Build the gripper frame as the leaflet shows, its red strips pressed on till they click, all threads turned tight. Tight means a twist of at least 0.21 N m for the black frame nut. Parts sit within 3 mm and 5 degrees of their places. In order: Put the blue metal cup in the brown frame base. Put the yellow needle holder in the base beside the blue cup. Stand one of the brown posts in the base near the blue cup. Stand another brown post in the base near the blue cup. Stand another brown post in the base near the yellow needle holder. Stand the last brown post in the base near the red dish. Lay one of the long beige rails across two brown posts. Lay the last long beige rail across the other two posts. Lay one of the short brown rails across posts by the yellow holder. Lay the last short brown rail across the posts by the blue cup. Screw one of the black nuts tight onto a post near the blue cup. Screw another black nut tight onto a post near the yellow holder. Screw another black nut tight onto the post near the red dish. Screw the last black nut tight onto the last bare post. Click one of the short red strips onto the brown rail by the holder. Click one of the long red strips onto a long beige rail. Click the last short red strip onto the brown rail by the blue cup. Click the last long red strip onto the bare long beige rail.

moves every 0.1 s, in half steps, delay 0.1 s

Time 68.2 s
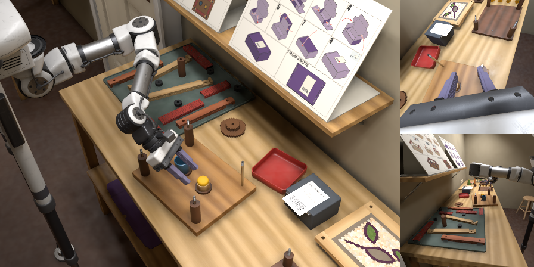C545 R480762470567570474464499407046e443715574

R478492615504466510500e461486567
R481500618502468511500e453490572
R484506618502470511500
R486510617501472509500
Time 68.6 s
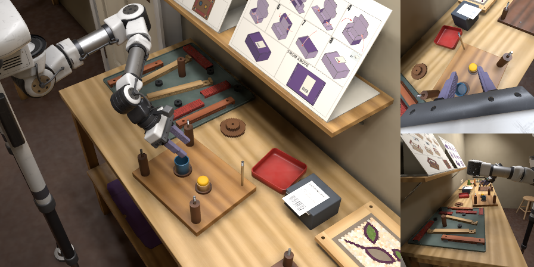C545 R476760494566575491487499401046e435712588

R488514616501474509500
R489516615501476509500
R488518613501476509500
R490518612500476507500
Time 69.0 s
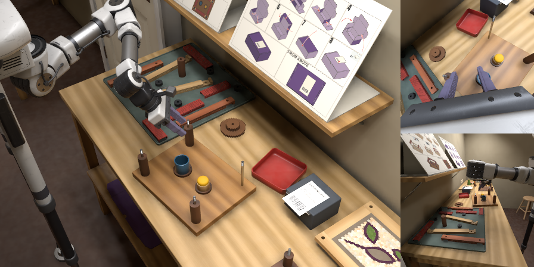C545 R473763518561579503505499400046e422713604

R491520614500478507500
R493520613500478507500
R493520613500478507500
R494520612500480507500
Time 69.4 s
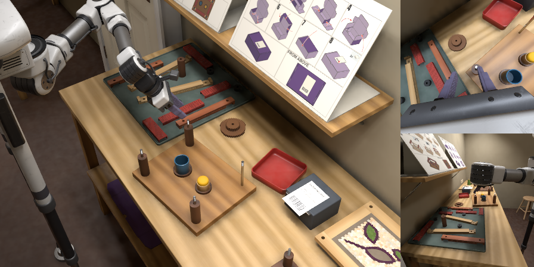C545 R472767542556582512521499402046e404716616

R494520612499480506500
R494518612499480506500
R494518612499480506500
R495516614497482507500e425502516
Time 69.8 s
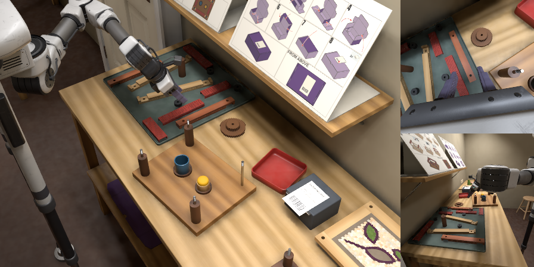C545 R471771565550585519535500406046e386718624

R494516612497482507500
R494514612499482506500
R496514611499482506500
R497512613499482506500
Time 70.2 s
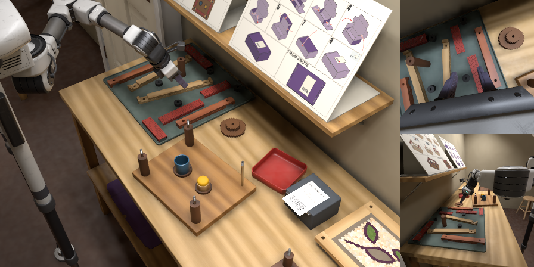C545 R470775589544587523547500412046e371719627

R497512613498482504500
R494510612496482505500
R494508612496480505500
R494506612498480504500
